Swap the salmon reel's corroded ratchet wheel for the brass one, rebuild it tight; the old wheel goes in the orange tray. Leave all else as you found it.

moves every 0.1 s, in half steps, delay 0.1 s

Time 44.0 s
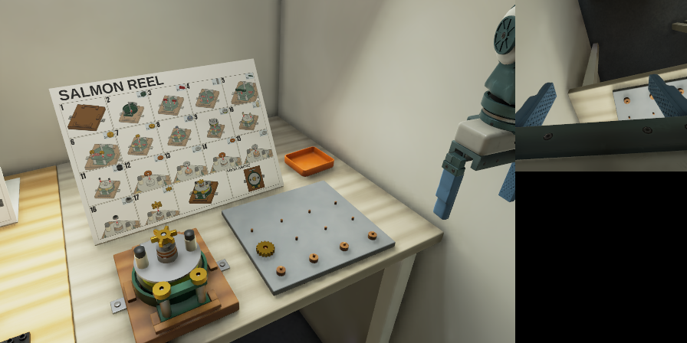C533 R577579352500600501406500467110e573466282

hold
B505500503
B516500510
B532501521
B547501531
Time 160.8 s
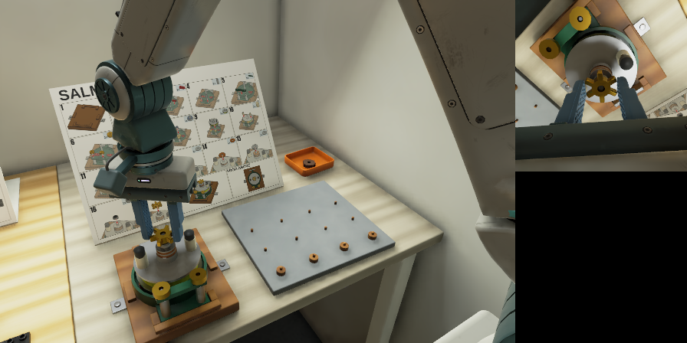C533 R463593351500600500402500521036e514474312

R502502501501620498500e483502478
R502502501501618498500
R502502501501618498500
R502502501501618498500
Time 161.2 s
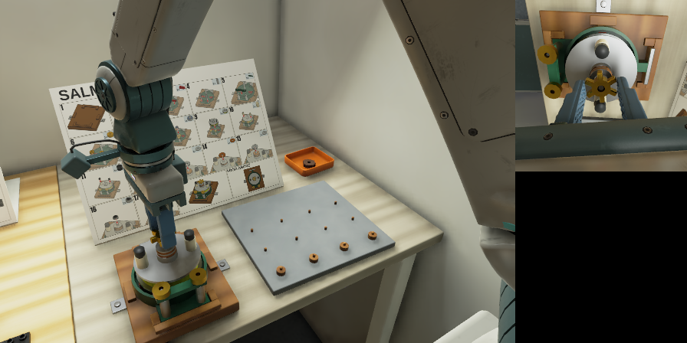C533 R463593351499600500451500587036e510475308

R502500501501618498500
R502500501499614498500
R502500501499596498500
R502500501499570498500
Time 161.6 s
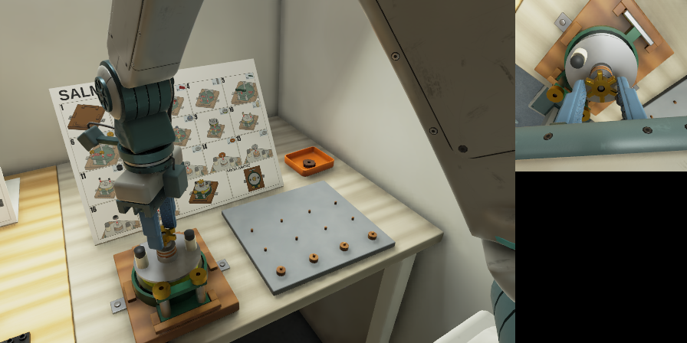C533 R463593351499600500531500595036e506476302

R502500499499538498500
R502500499499514498516
hold
hold
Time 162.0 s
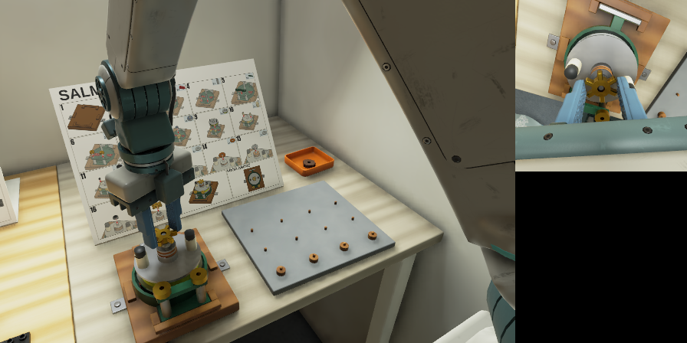C533 R463593351499600500560500580042e504476300

hold
R498500501500496500500
R500500500500476500500
R500500500500452500500
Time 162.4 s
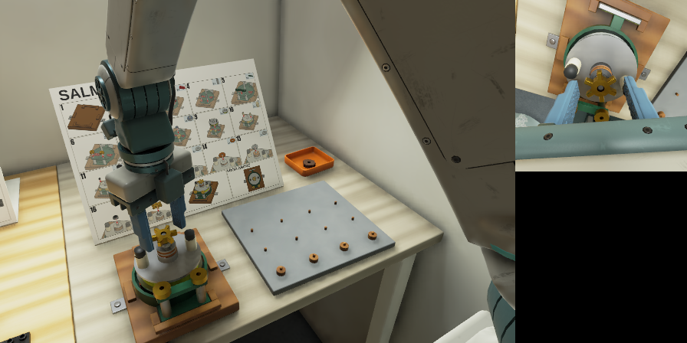C533 R463593351500600500558500581052e504476300

R500500500500420500500
R500500500500396500500
R500500500498384501500
R500500500498382501500
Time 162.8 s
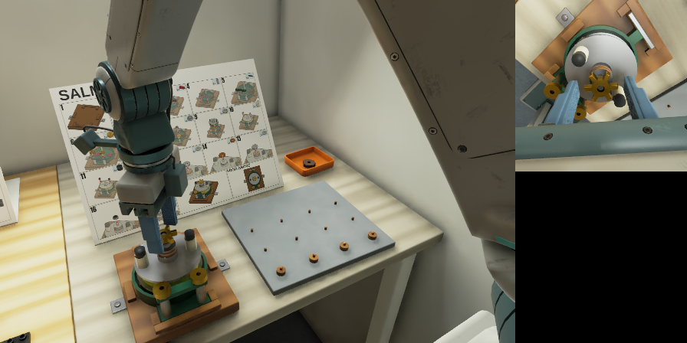C533 R463594351500600500502500600052e506476303

R500500500498382501500
R502500499498382501500
R502500499498382501500
R500500500498382501500
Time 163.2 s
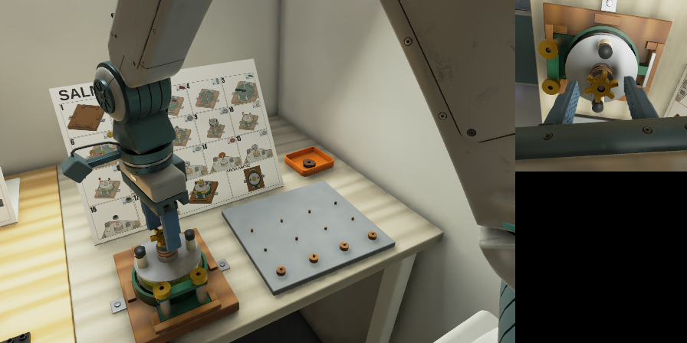C533 R463594351500600500427500569052e511475308

R500500500498382501500
R500500500499382502500
R500500500499382502500
R500500500500380500500
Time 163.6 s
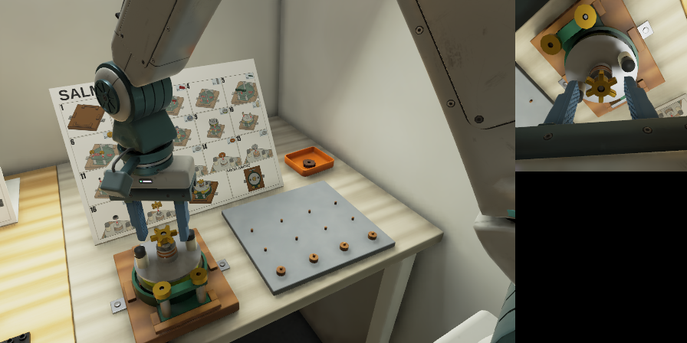C533 R463594351500600500400500492052e515475314

R500500500500380500500
R500500500498382501500e524504532
R500500500498382501500
R500500500498382501500
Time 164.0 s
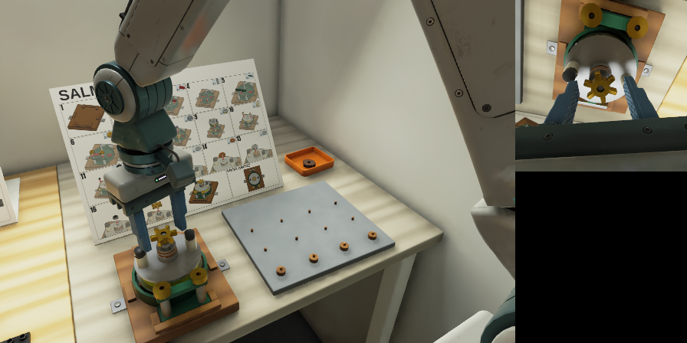C533 R463594351500600500439500420052e519475319

R499500498500382500500
R500500500501382502500
R500500500499382502500
R500500500498382501500
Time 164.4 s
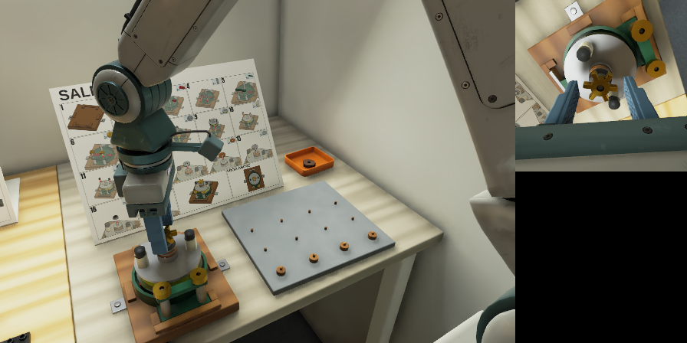C533 R463594351500600500519500402052e523476325

R500500500500382500500
R500500500500382500500
R500500500498382501500
R501500502498382501500
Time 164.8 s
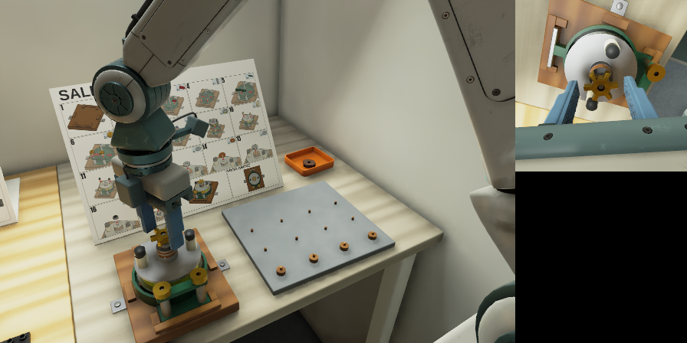C533 R463594351500600500585500448052e527479332

R500500500499382502500e529522541
R500500500501382502500
R500500500501382502500
R500500500500384500500
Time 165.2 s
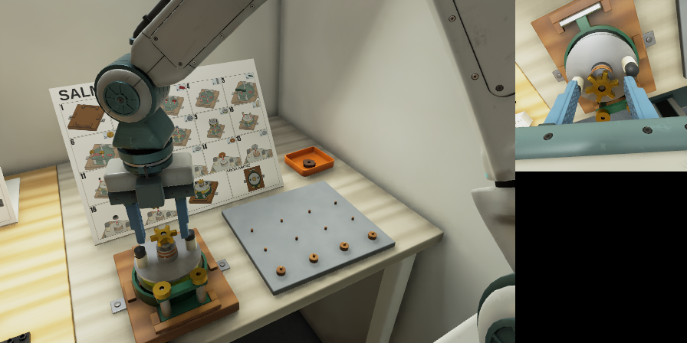C533 R463594351500600500598500518052e533483340

R500500500498404501500
R500500500498430501500
R500500500500462500500
hold
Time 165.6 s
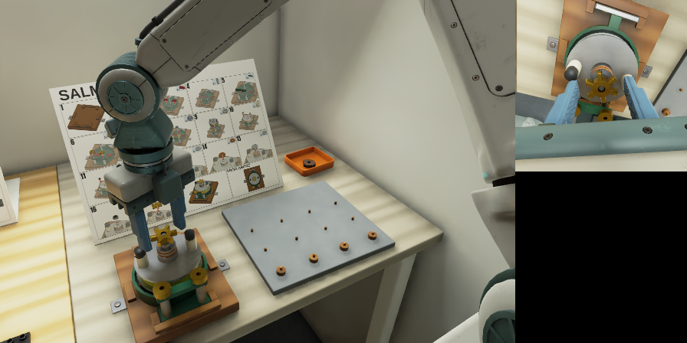C533 R463594351500600500562500579052e537488346

hold
hold
R502500499500500500474
hold
hold
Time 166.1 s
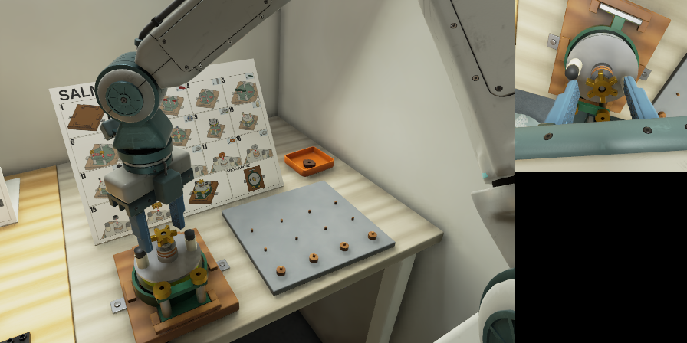C533 R463594351500600500560500580047e537488347

hold
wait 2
R500500500500522500500
R500500500500548500500
R500500500500578500500
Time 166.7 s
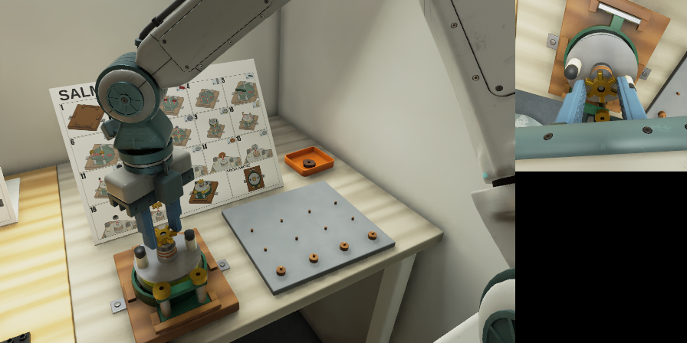C533 R463594351500600500564500577036e537488346

R500500500500600500500
R500500500500614500500
R500500500500618500500
R500500500501618498500
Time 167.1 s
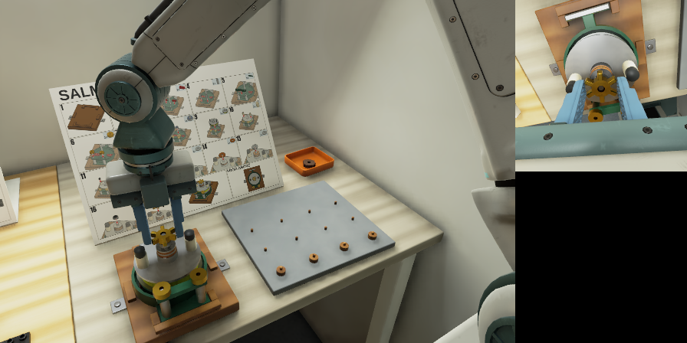C533 R463594351500600500595500533037e533483340

R500500500501616498500
R500500500501616498500
R500500500501616498500e479488471
R500500500499616498500
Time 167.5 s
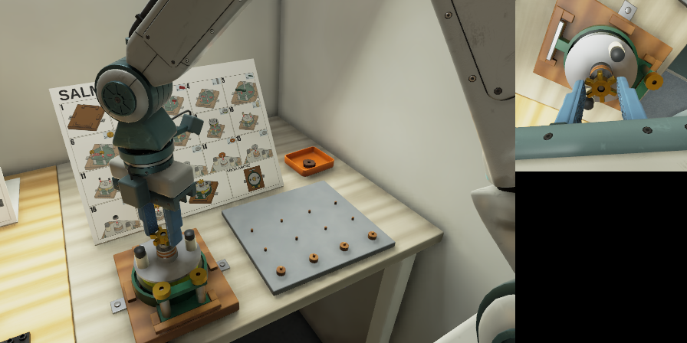C533 R463594351500600500583500444037e528479332

R500500500499618498500
R500500500499618498500
R500500500499616498500
R500500500499616498500
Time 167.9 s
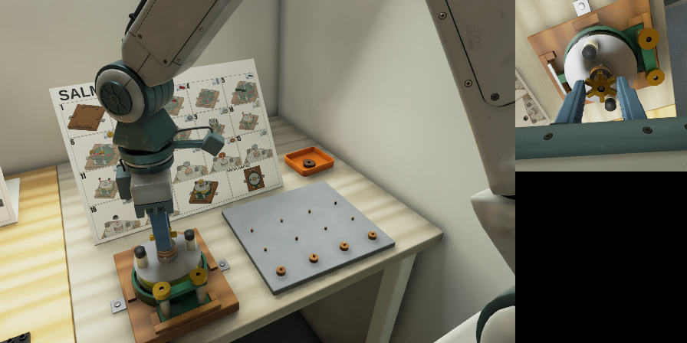C533 R463594351499600500514500401036e524477326

R500500500499616498500
R500500500499618498500
R500500500499618498500
R500500500499616498500
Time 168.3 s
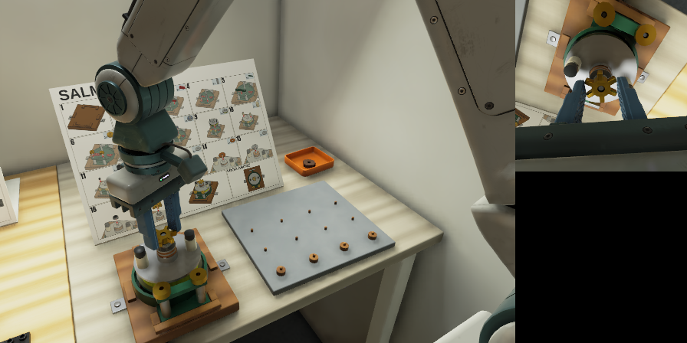C533 R463594351499600500437500422037e519475320

R501500502499616498500
R501500502499616498500
R501500502501618498500
R501500502501618498500
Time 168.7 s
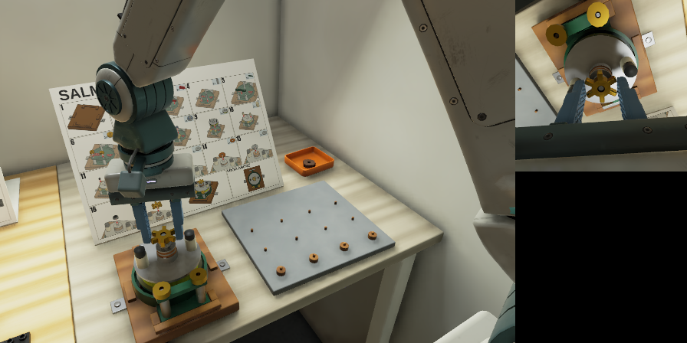C533 R463594351499600500400499493037e515475314

R501500502501616498500
R501500502501616498500
R500500500501616498500
R502500499501616498500
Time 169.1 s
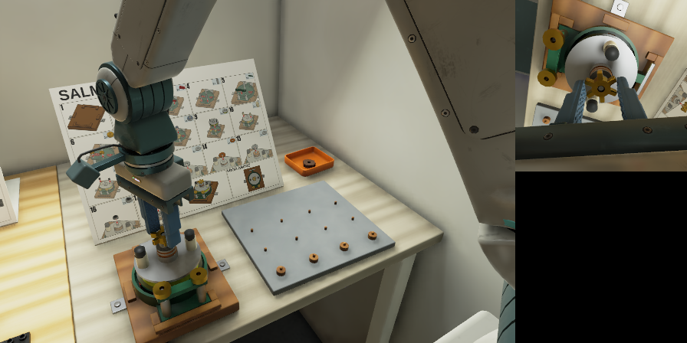C533 R463594351499600500428499569036e511475309

R502500499499616498500e481504479
R502500499499606498500
R502500499499594498500
R502500499499578498500
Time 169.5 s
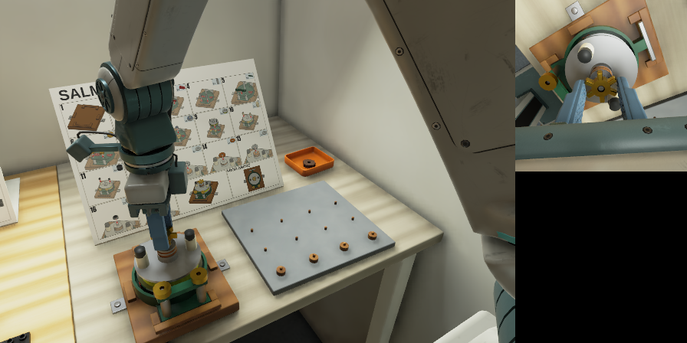C533 R463594351499600500499500600036e507475304

R500500500499566498500
R500500500499552498500
R500500500499544498500
R502500501499536498500
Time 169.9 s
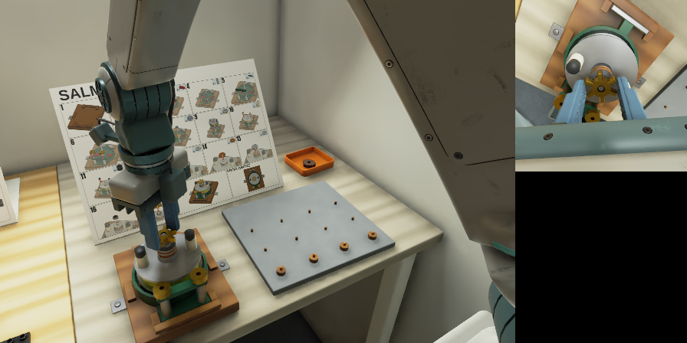C533 R463594351500600500545500589036e505476301

R502500501499528498500
R502500501500522500500e488504487
R502500499500518500500
hold
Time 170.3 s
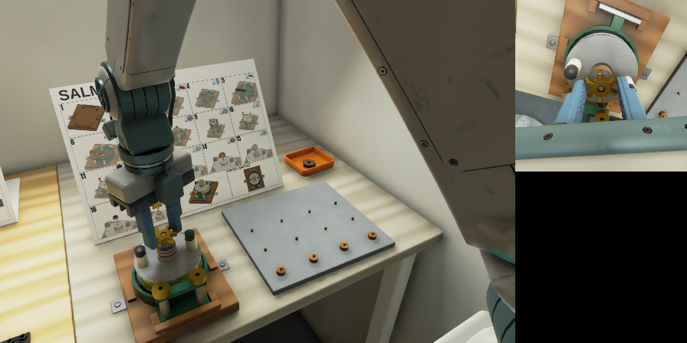C533 R463594351500600500562500578036e503477299

hold
hold
R500500500500504500513
hold
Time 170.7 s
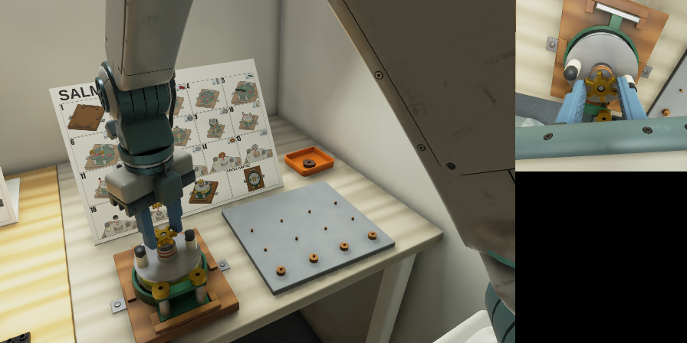C533 R463594351500600500564500576037e502477298

hold
hold
R501494502500502500520
R501482502e502496487
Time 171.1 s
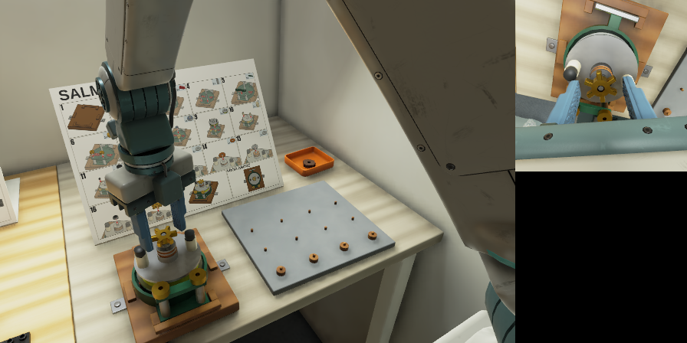C533 R463594351500600500566500575050e502477298

R500462500e507490475
R499440498e518482471
R500424500
R501418502
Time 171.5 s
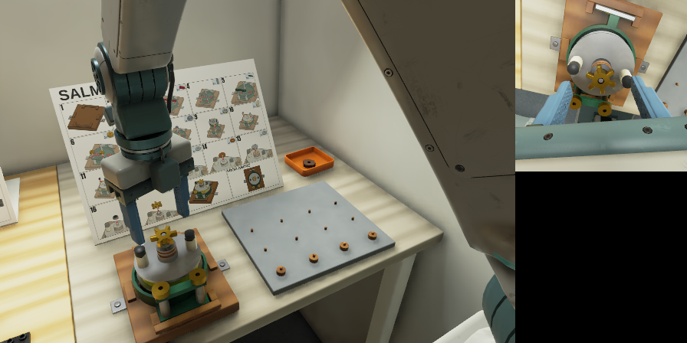C533 R463587351500600500566500575070e504475294

R501430502
R500450500
R500472500
hold
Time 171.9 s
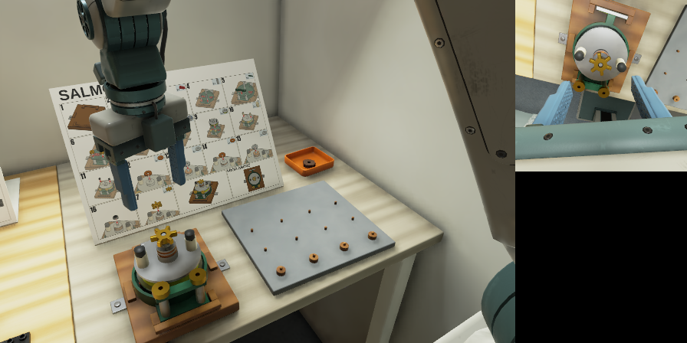C533 R463573351499600500566500575070e511471291

hold
hold
hold
hold
